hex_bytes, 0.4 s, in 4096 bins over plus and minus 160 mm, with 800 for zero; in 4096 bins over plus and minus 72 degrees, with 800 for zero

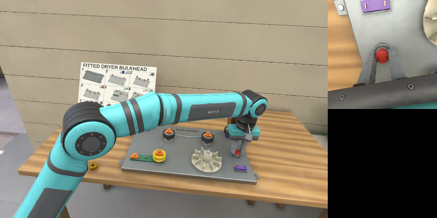R 327 546 613, 1 100 0, -100 1 -1, 23. Camera 595, 2 50 86, 100 -4 0

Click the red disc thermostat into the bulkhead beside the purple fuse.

7FE81181D800800800FFF
